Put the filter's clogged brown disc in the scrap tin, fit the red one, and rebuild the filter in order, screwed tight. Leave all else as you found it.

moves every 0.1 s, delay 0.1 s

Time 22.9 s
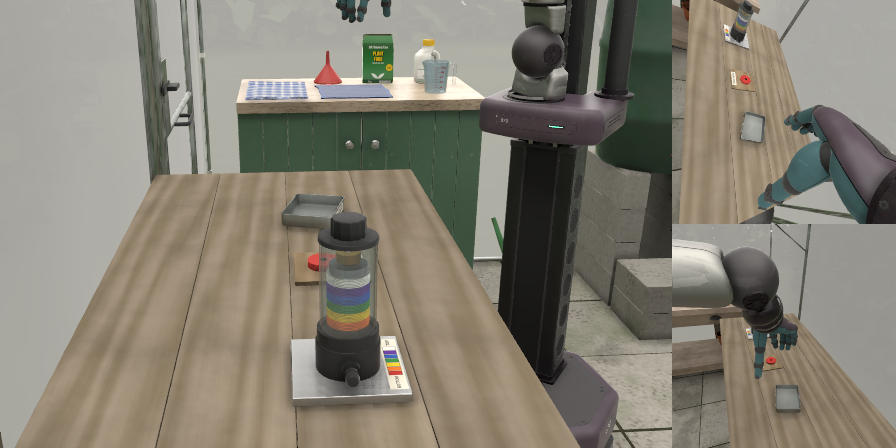C520 R524531638500600500443500418096t515488623i521606624m504606625r487607622l472604602e624468677

B528566448
B529567447
B530569446
B530570445
B531571445
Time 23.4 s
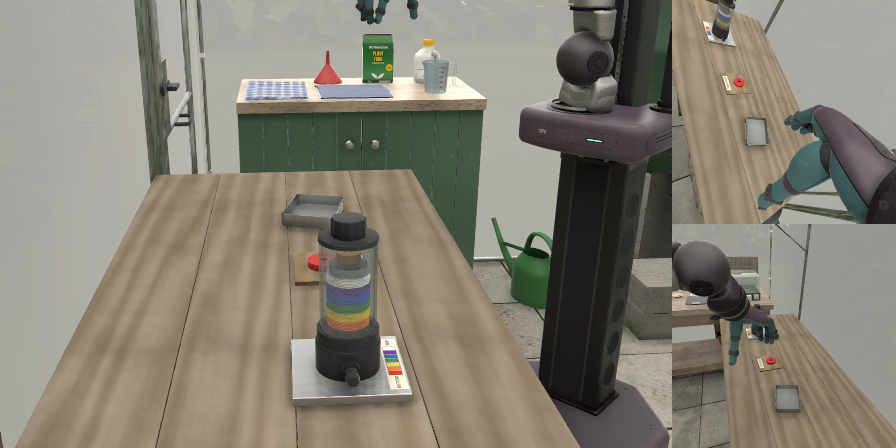C520 R534531626500600500428500431096t515488623i521606624m504606625r487607622l472604602e640468645

B531571444
B531572443
B531572443
B532573444
B532572444
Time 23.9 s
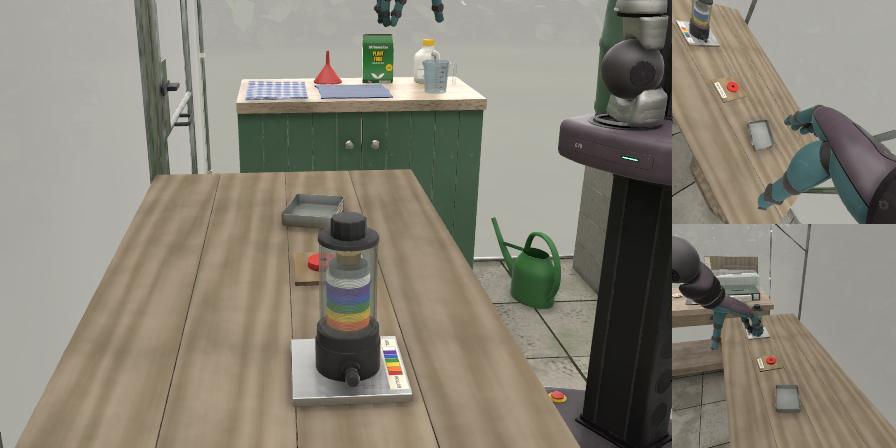C520 R542531611500600500415500447096t515488623i521606624m504606625r487607622l472604602e650468608

B531572444
B530570444
B530570445
B530569446
B529568447
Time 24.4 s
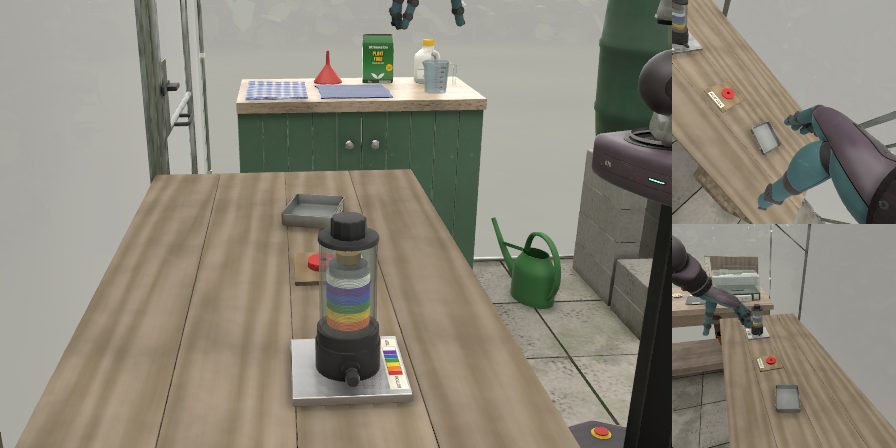C520 R547531595500600500406500465096t515488623i521606624m504606625r487607622l472604602e652468571

B528565448
B527564450
B526562452
B525560453
B524557455
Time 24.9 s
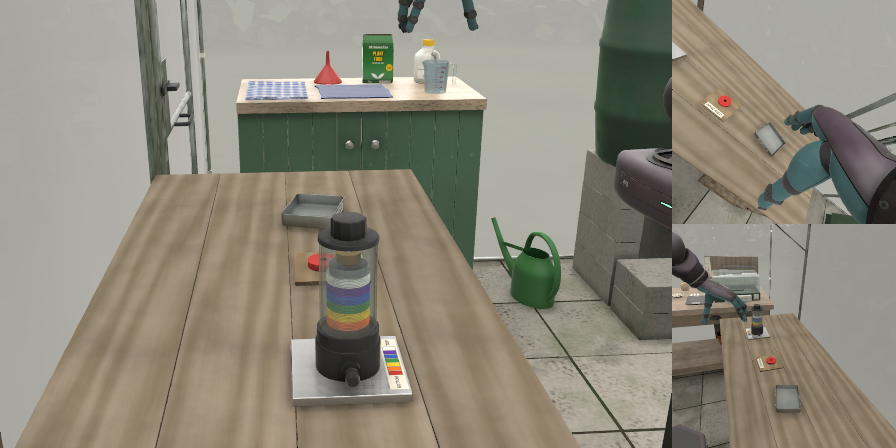C520 R549531580500600500402500483096t515488623i521606624m504606625r487607622l472604602e647468537

B523555457
B522552459
B521549462
B519546464
B517543467
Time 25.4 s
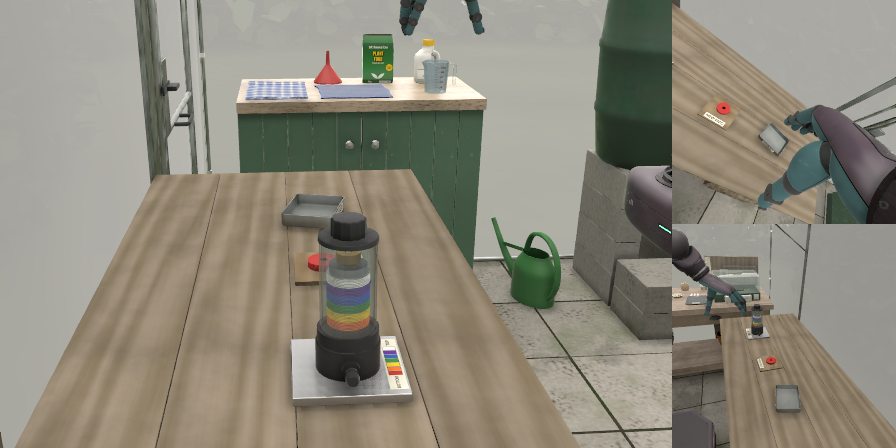C520 R548531568500600500400500498096t515488623i521606624m504606625r487607622l472604602e639468512

B516540469
B515536472
B513532475
B511528478
B509525481
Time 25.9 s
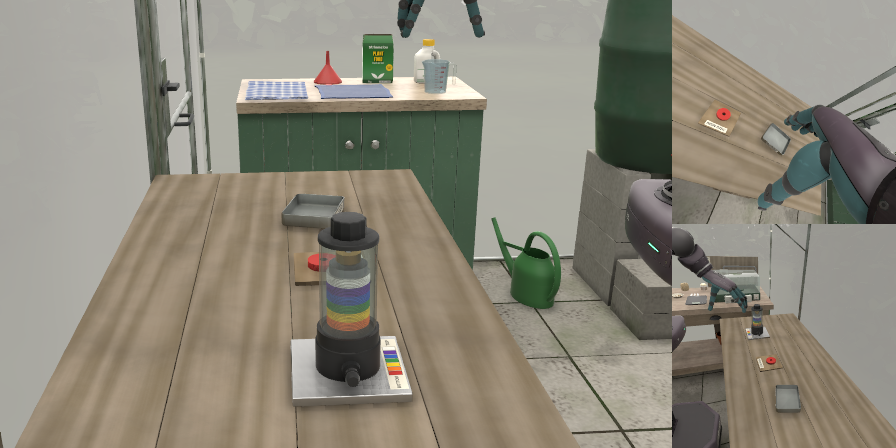C520 R546531559500600500400500508096t515488623i521606624m504606625r487607622l472604602e632468495

B508521484
B507517487
B505513490
B503509493
hold
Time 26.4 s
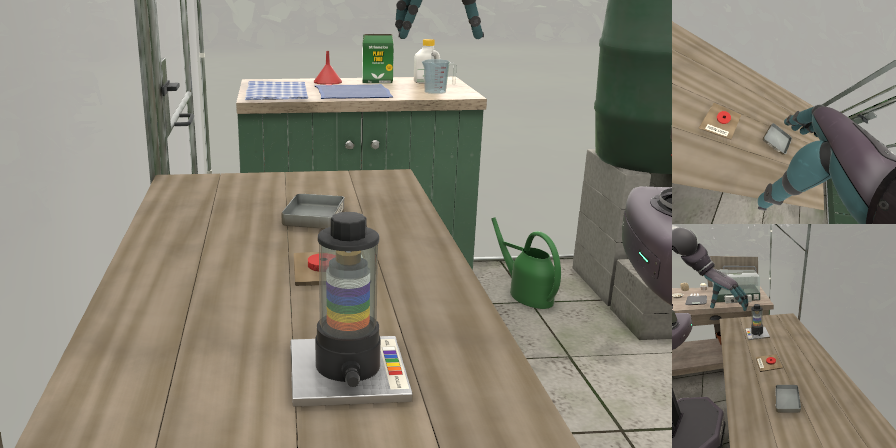C520 R545531555500600500401500513096t515488623i521606624m504606625r487607622l472604602e628468487

hold
hold
hold
hold
R499501496500502500500t500501500i500499500m500499500r500499500l500499500
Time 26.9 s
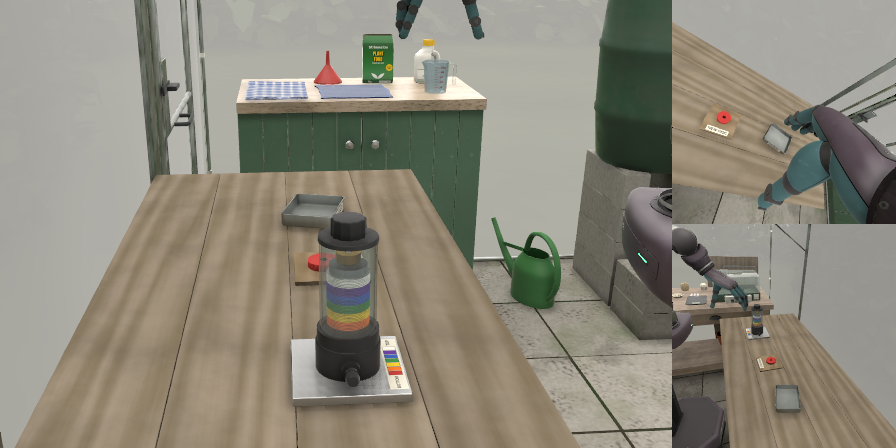C520 R545531555500600500401500513096t515488623i521606624m504606625r487607622l472604602e628468487

R494506478500512500500t500505501i500495501m500495500r500495500l500497502
R487511457500523500500i500493501
R482514442500530500500t500505501m500495500r500495500
R481515439501531500500t500505501m500499500r500497500l500497502
R481515441500531500500t500502500m500499500r500499500l500499500
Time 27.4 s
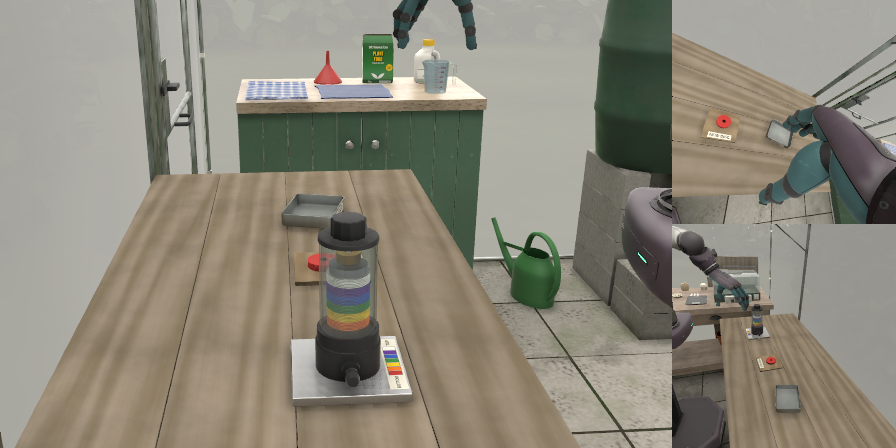C520 R541535541501600500408501538090t515494624i521598625m504601625r488601622l472601604e637469481

R481515443500531501500t500506501i500497500m500498500r500499500l500498501
R481515444500531501500t500499500i500501500
R481515443500532501500t500499500i500501500
R480516442500533500500
R479516439500534500500
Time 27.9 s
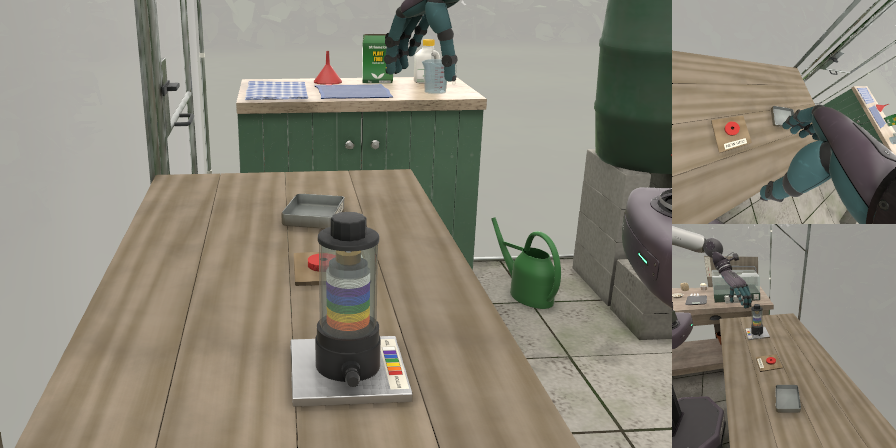C520 R531542514501600500438501578087t515496625i521598625m504599625r488599622l472599605e636469482

R478516437500535501500
R478516436501536501500e425506542
R479517436501536501500e412514536
R479518436500536501500
R479518436500536501500
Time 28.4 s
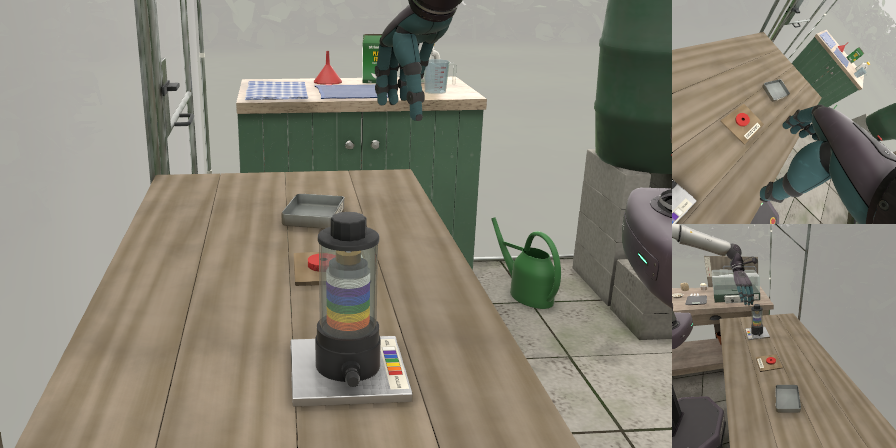C520 R523549489500600500479500598087t515496625i521598625m504599625r488599622l472599605e605472497

R480518435500536500500
R481518435500536500500e425537467
R481518436500535500500e440537452
R482519439500535500500e453537442
R484522445500535500500e463537439
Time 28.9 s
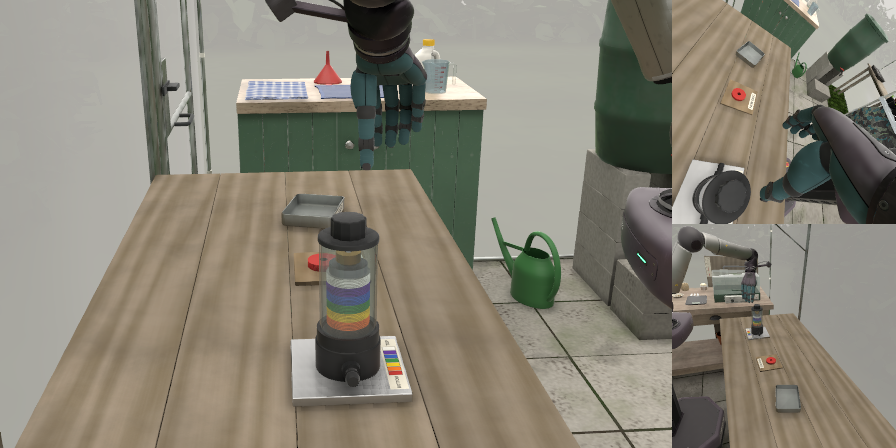C520 R513557461500600501532499595087t515496625i521598625m504599625r488599622l472599605e574487483

R487522454500532500500e472535447
R492516472499521501500e484523466
R497507488499510501500
hold
hold
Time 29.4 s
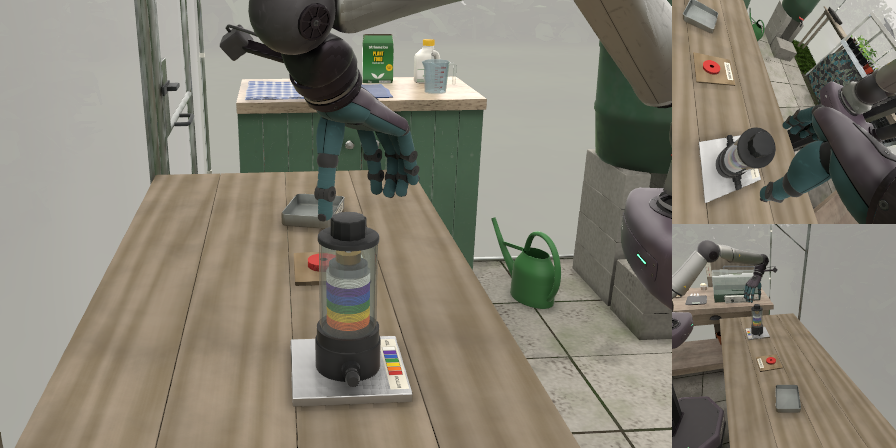C520 R509564446500600501562499578087t515496625i521598625m504599625r488599622l472599605e567496469

hold
hold
hold
R502499502
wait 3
R499501508e501499499
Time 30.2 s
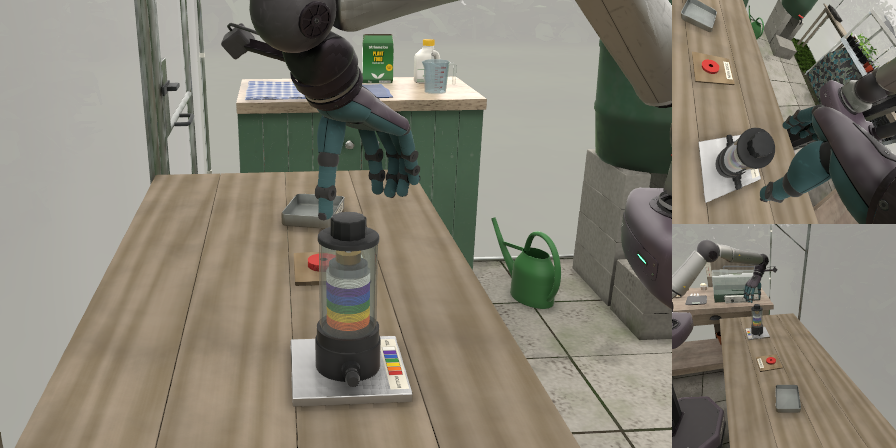C520 R509564446500600500562500578087t515496625i521598625m504599625r488599622l472599605e567496469

R497504514e503498497
R496507519e504498496
R496511519500501500500e503499495
R497522514500503500500
R499534508500505500500
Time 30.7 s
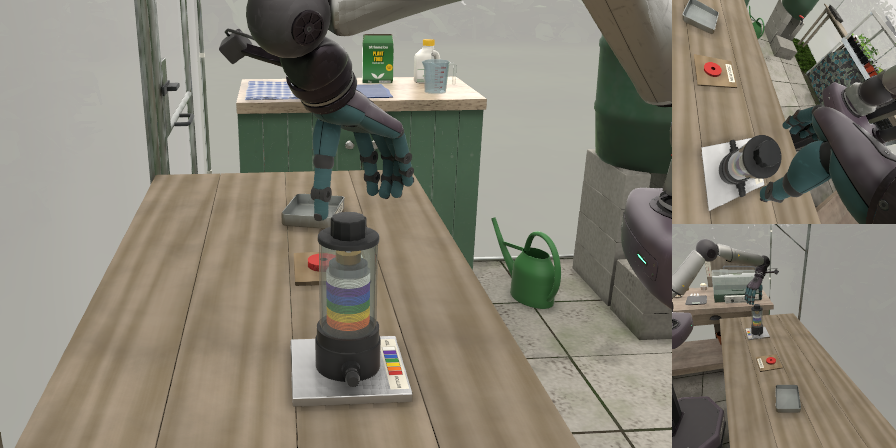C520 R507566452500600500563500578087t515496625i521598625m504599625r488599622l472599605e568495468

R501538503500505500500
R501532501
R502519501
hold
hold
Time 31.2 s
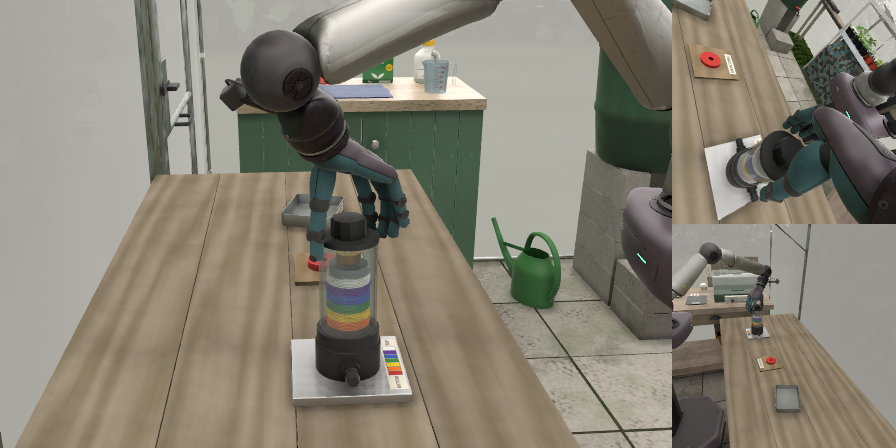C520 R507579453500600500567500575087t515496625i521598625m504599625r488599622l472599605e565498467

Rt500504500i500495500m500495500r500495500l500498501
hold
Ri500496500m500495500r500495500
Rt500503500i500496500m500495500r500495500l501497501
Rt500504500i500495500m500495500r500495500
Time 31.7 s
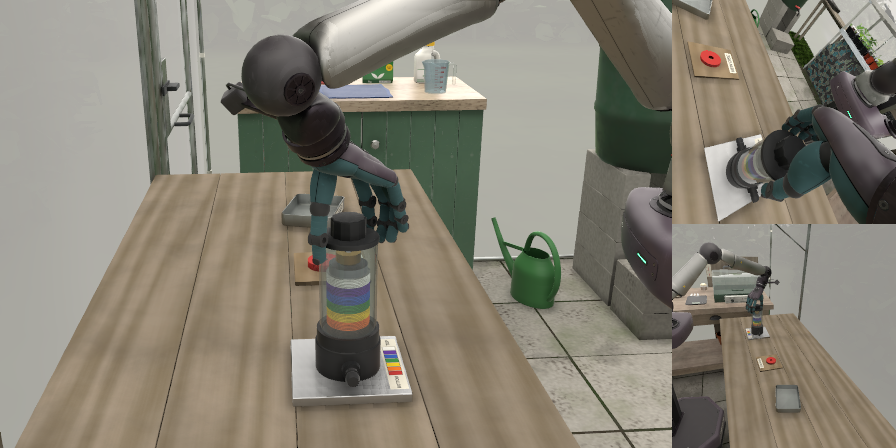C520 R507580453500600500567500575077t515500625i521592626m504592625r488593622l472596607e565498467

Rm500495500r500495500
Rt500503500i500496500m500495500r500495500l500492502
Rt500503500i500495500m500495500r500495500l500489502
Rt500503500m500495500r500495500l500490502
Rt500498500i500495500m500495500r500495500l500493500
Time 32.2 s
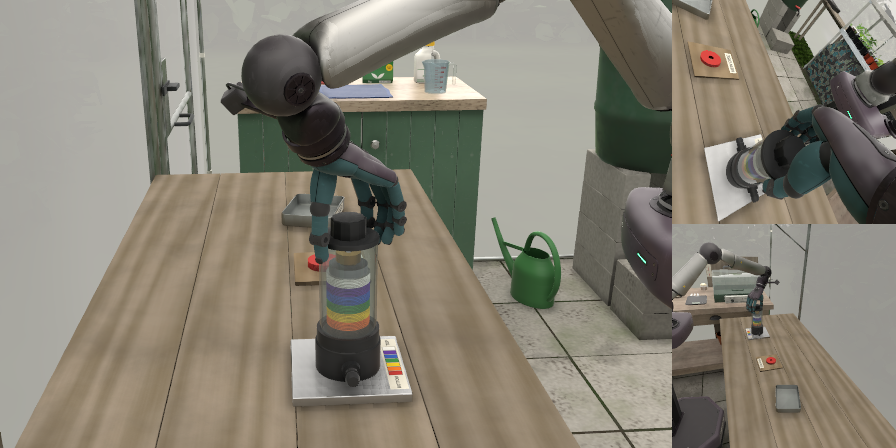C520 R507580453500600500567500575066t515504625i521585625m504585625r488585622l473584609e565498467

Rt500503500i500498500m500499500r500496500l500498500
Rt500512500i500495500m500498500
Rt501522499i500491500m500496499
Rt501522498i500490499m500494499
Rt501522498i500487499m500492499r500498500l500498500
Rm500491499r500497500
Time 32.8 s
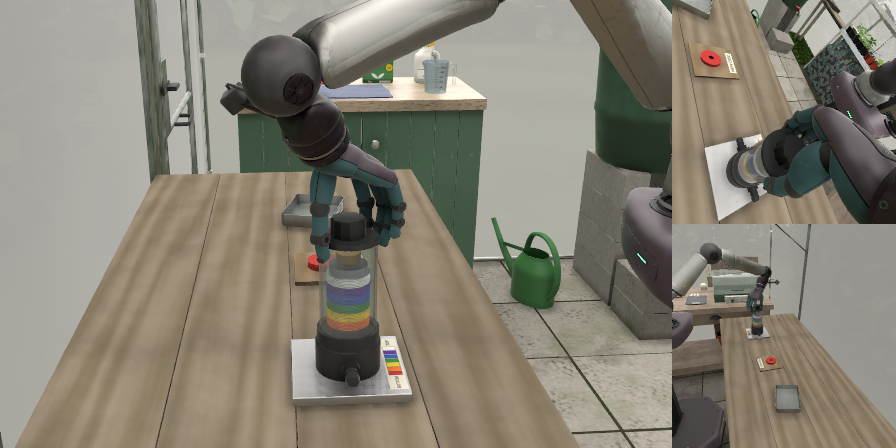C520 R507580453500600500567500575062t516507625i521584625m504585625r488579622l472580609e565498467

Ri499487499
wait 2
R501499501500492500500
R501499501500484500500
R501499501500477501500
R501499501500475501500t496521498m501493499
R500499501500474500500
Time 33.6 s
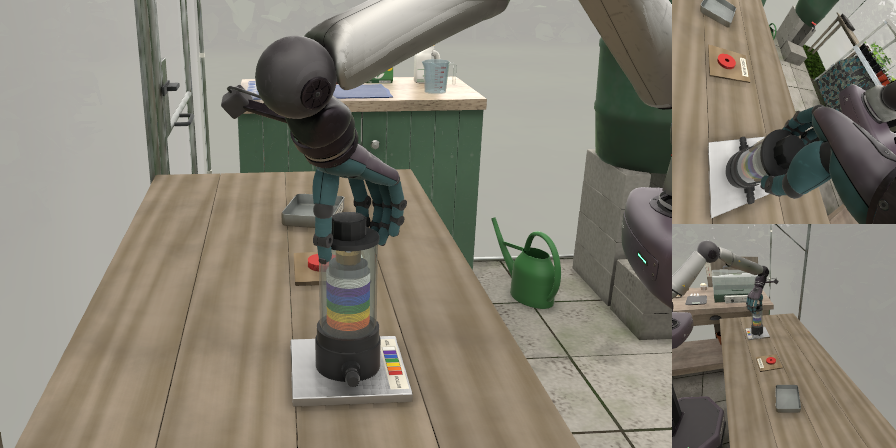C520 R507580453500600500549500587062t519507625i520584625m503584625r488578622l472580609e568495466

R500499501500475500500t494522498
R501499501500482500500
R501499501
hold
hold
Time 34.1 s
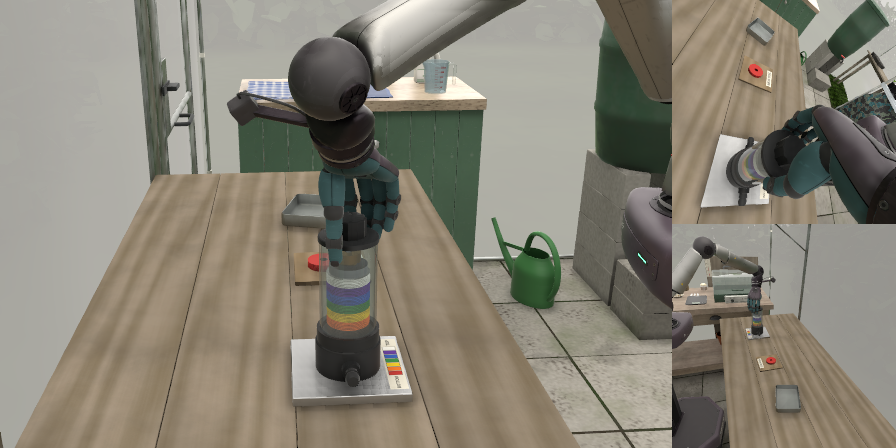C520 R506580453500600500528500596062t516507625i521584625m503585625r488579622l472580609e571492466

Rt497522498m501492499r500497500
R502500501500496500500t497520498i500488499
R502499501500476500500t497518498i500489499m501493499e511489508
R501499500499453500500t497517499i500490500m501494499r500499500
R502499499499436500500t498516499i500492500
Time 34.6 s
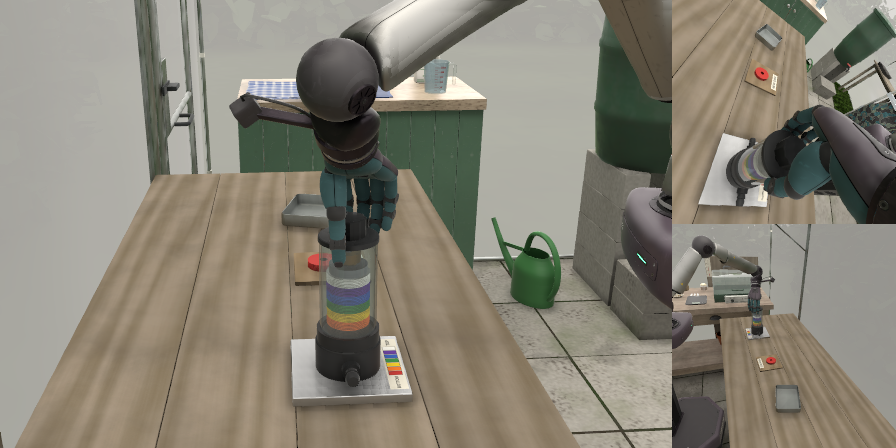C520 R506580453500600500506500600063t514506624i521583625m504584625r488578622l472580609e574489468

R502499499500429500500
R503499499500427500500t499515499m501495499
R503499500500427500500i500493500
R504499500499427500500e536478537
R504499500499429500500e530484538
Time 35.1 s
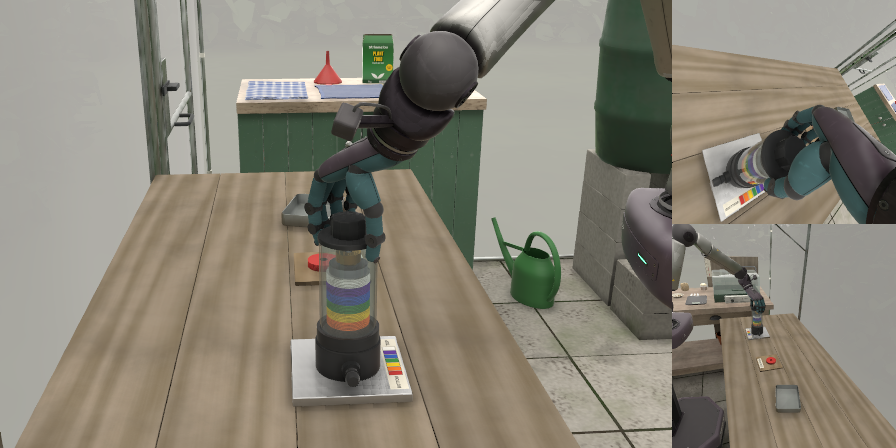C520 R506580452501600500416500554063t515506624i522584626m505585625r488578622l472580609e591477480

R504499501499436500500t499514500m500495500e520490537
R504500501500445501500e509496537
R504500502500453500500t498513500
R503501502499456500500i499491499m500493499
R503501502499457499500
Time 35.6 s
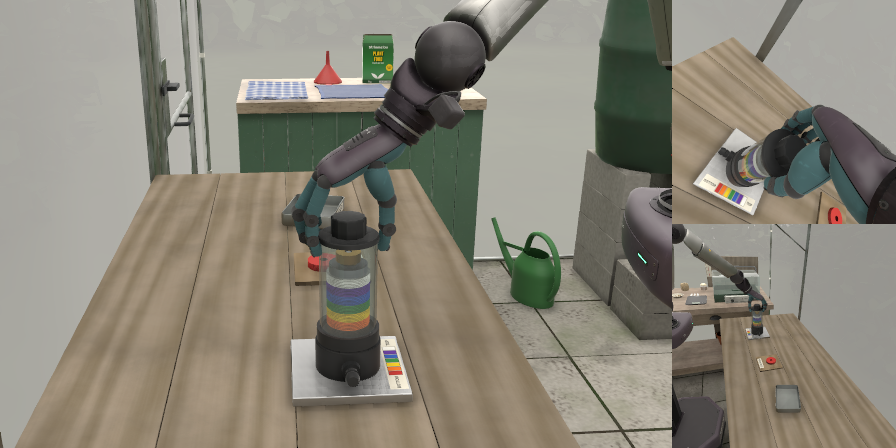C520 R507579451500600501403501475063t515507625i522585626m505586625r487579622l472580609e595475497

R502500502499457499500
R502500503499456499500e467554593
R502499503499451499500t500512500r500498499
R502499504499446500500
R502499504499439500500
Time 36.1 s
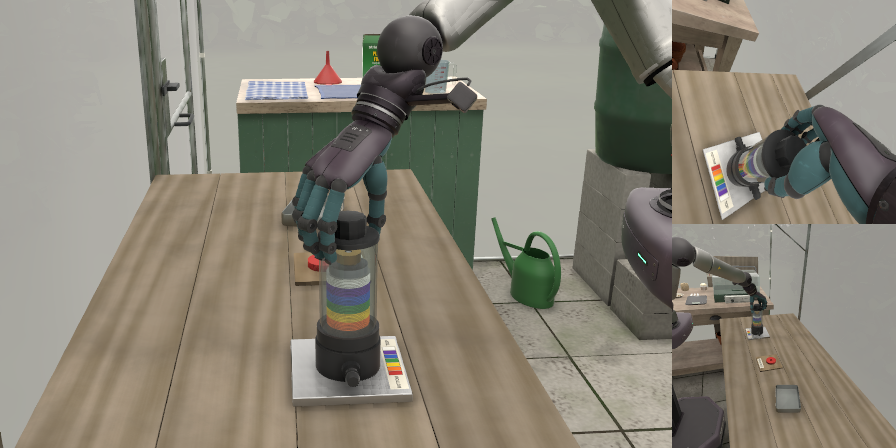C520 R508579452500600501441501419063t514507625i521585625m504585625r487578621l472580609e581497533

R502499504499434499500
R501499504499429499500
R501499504499427499500e446564479
R500499504499427499500e448548460
R500499504500427499500e452534446
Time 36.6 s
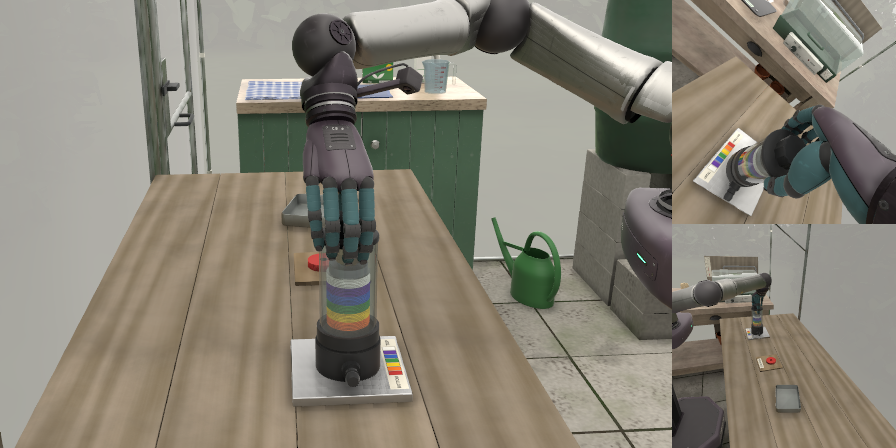C520 R508579452499600500538500407063t515507625i521585625m504585625r487578621l472580609e560528536

R500500503501427499500e458520436
R500500503501429499500e469497431
R500499502501447499500e481487444
R500499502501470499500
hold
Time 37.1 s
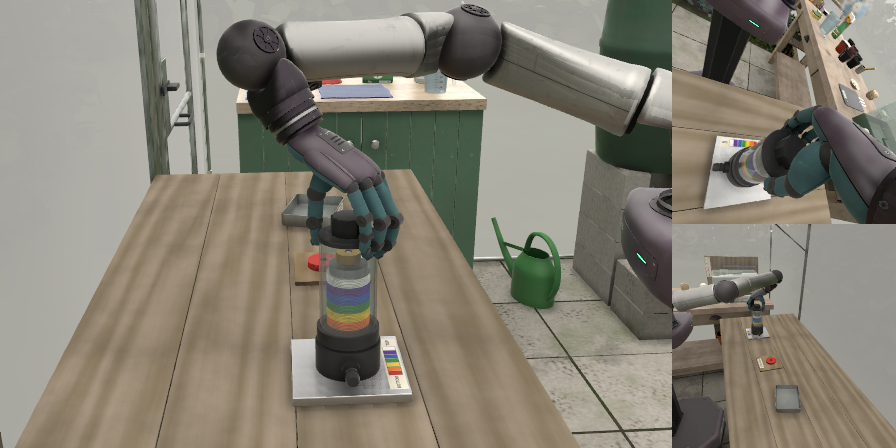C520 R507579453500600500595500470063t515507625i521585625m504585625r487578621l472580609e548529513

hold
hold
R501499501500502500500t501511500i499493500m500495500r501499500e501496499
R501499501500507500500t500504500i500497500m500498500e504490502
R501499501500527500500t500499500i500501500m500501500r500501500l500501500
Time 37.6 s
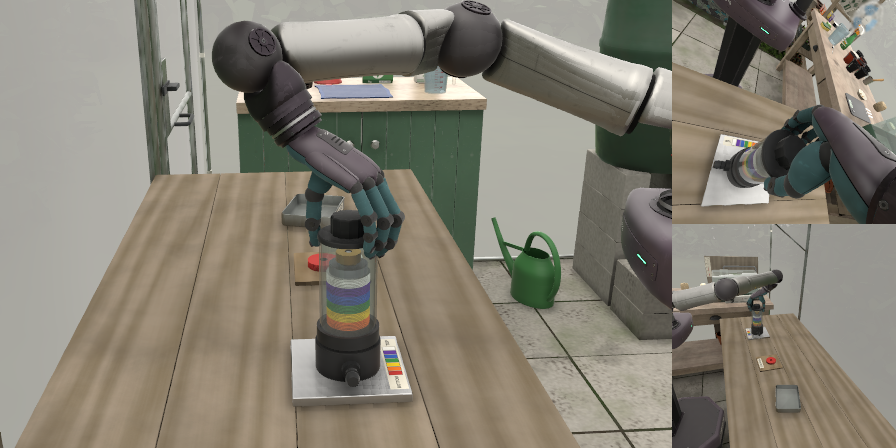C520 R507579453500600500595500470064t514506625i521585625m504586625r488579621l472580609e549528512

R502500501500548500500t500497500i500503500m500503500r499503500l500503500
R502500501500564500500t500496500i500505500m500504500r499505500l500505500
R502499501499570500500t500494500i500508500m500507500r500515500l500514498
R502498499499572500500t500497500m500506500
R502498499499573501500i500503500m500503500r501508500
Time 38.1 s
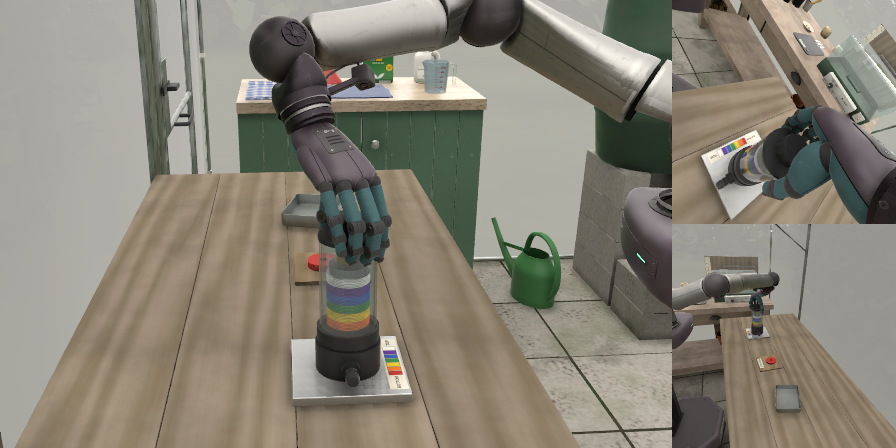C520 R508579453500600501541501409078t514500625i522594625m504593625r487592622l472594607e562517530

R502499499499573501500
R502499499499572501500
R502500499499572500500i499499500
R501500498499570501500t501500500
R500499499499561501500
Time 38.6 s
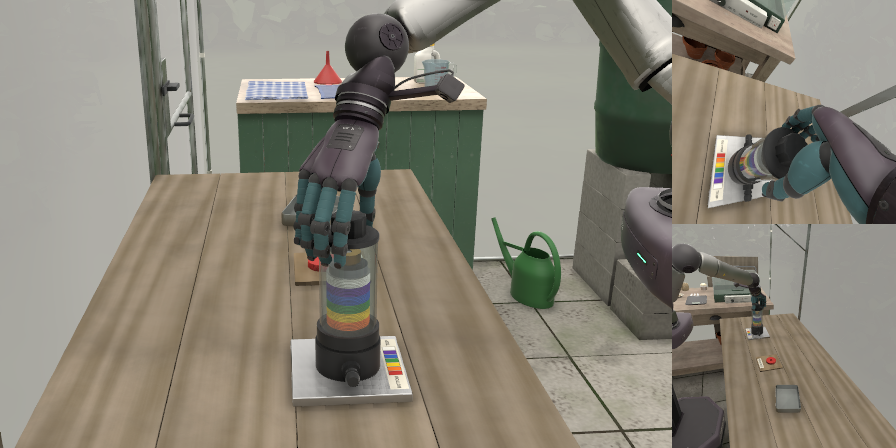C520 R508580452502600501441502420078t515501625i521594625m504594625r488594622l472595607e585488523

R500498499499551502500
R499497500499543502500e529470427
R500496501500540502500e524480436
R500496501500538501500e518488446
R500496500500538501500e514493451
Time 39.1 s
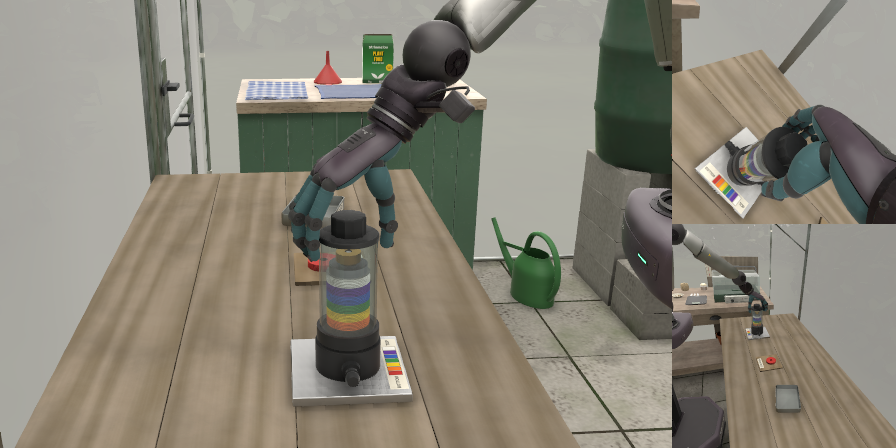C520 R508580452501600500403501475078t515501625i521593625m504594625r488594622l472595607e597474492

R500497500500538501500
R500498500501543501500
R499498501501553501500
R499498501501562501500
R499499502501568501500
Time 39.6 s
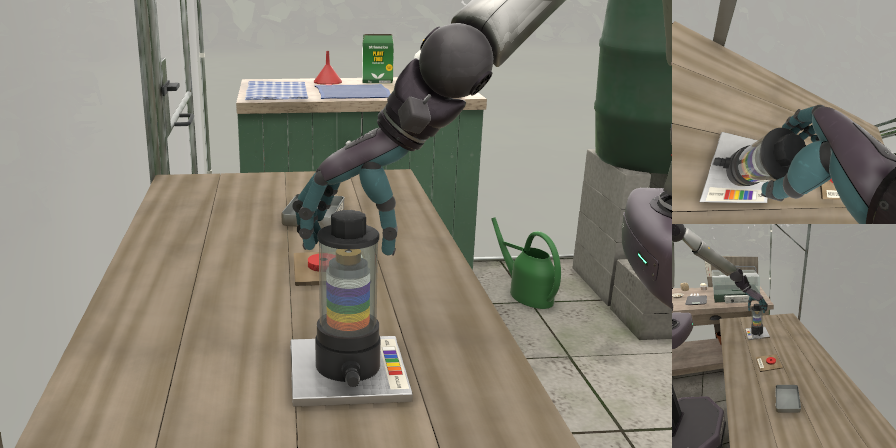C520 R507579452501600499409501543078t515501625i521593625m504594625r488594622l472595607e597475475

R500499502501570500500
R501500502501571500500
R502500501500572500500
R503500501500572499500
R503500501500572499500t500503500i500494500m500495500r500495500l500495502
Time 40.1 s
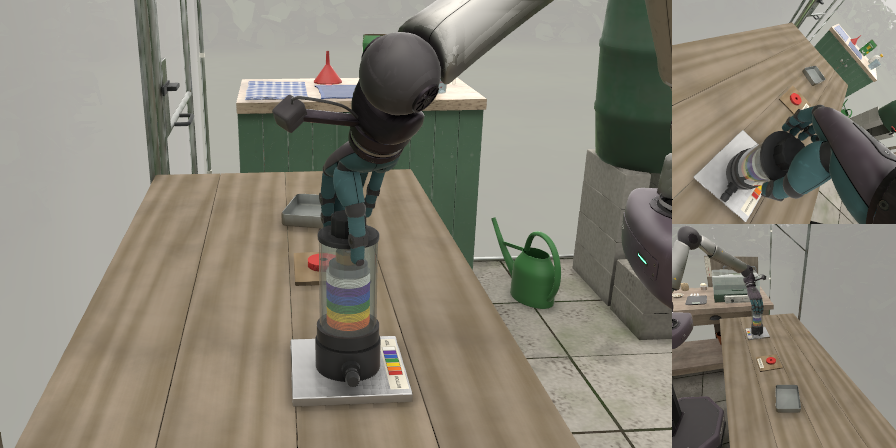C520 R506579453499600500503500600077t515501625i521593625m504594625r488594622l472595607e583486460

R503501501500571498500
R502501501500562499500t500503500i500494500m500495500r500495500l500495502
R502501501499542499500t500503500i500494500m500495500r500495500l500495501
R502500501499523499500t500503500i500494500m500495500r500495500l500496500
Rt500503500i500499500m500495500r500495500l500497500
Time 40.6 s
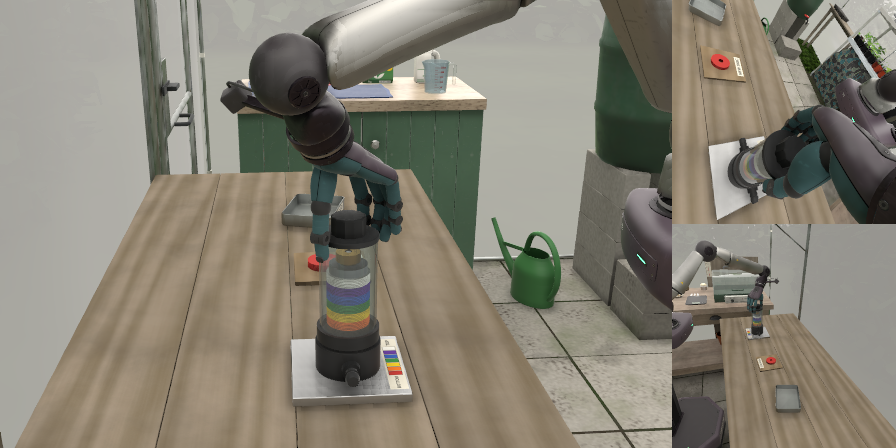C520 R506579453499600501565500576066t515504625i521585625m504587625r488586622l472586610e570498456

Rt500501500i500499500m499500500r500495500l500497499
R502499500500499500500t500507500i500496500m499500500l500497500
R502499500500487500500t500512500i500493500m500498500
R501499499499465500500t500513500i500493500m500497500
R501499499499444500500t499513500i500492500m500495500r500498500l500498500e529472504
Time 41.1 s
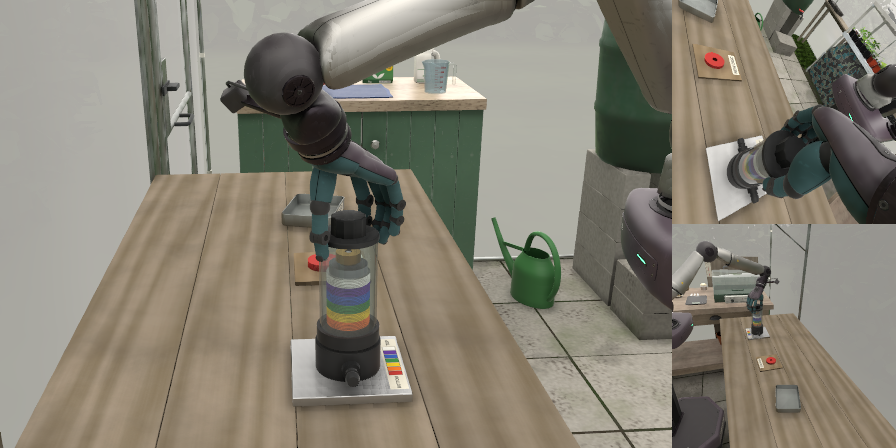C520 R506579453500600500556500583064t516506625i521584625m504586626r488581622l472582609e572496456

R502499499500432500500i500491499m500495499
R502499499501428500500r500498500
R502499499501427500500t498513499
R503499499500427500500
R503499500500426500500
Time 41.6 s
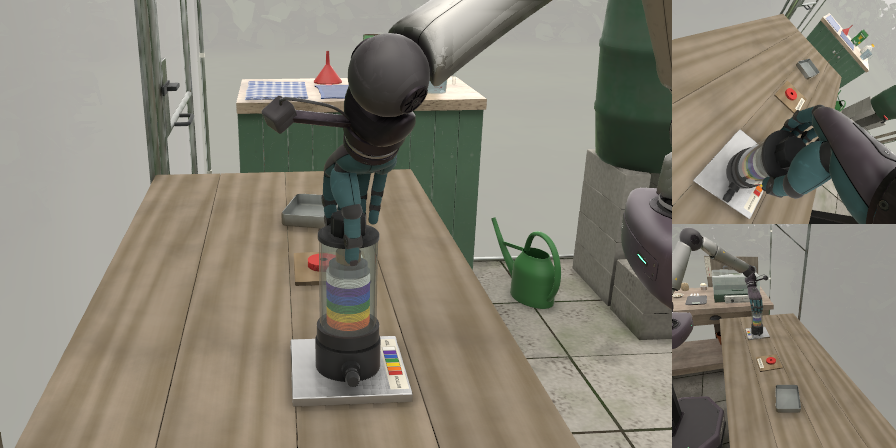C520 R506579452500600500458500591063t517506625i522584625m504585625r488579622l472581609e588481463

R504499500500427500500
R505499500500428500500
R505499501500434500500
R505499502500444501500t496512500i499491500m501496500r500498500
R504499502500454501500
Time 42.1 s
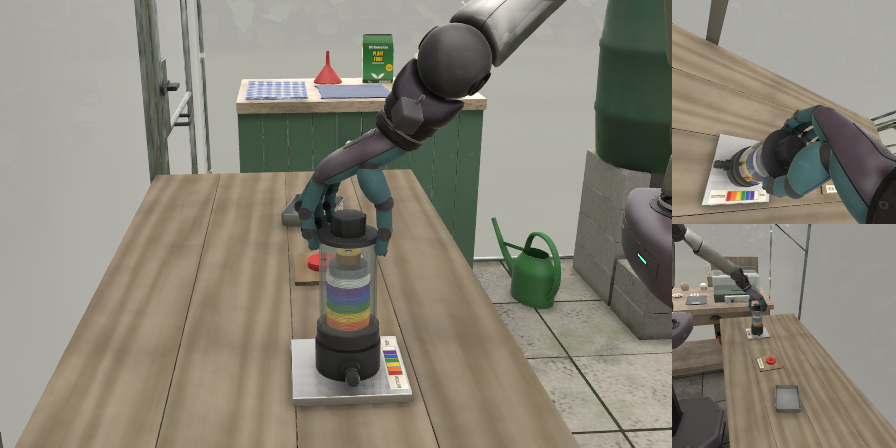C520 R507579451501600500401501514063t517507624i522585625m504586625r488580622l472581609e599473479

R503499503500461501500
R503500503500463500500
R503500504500464500500e484508554
R502500504499463500500e482513558
R502500504499463500500e479519560
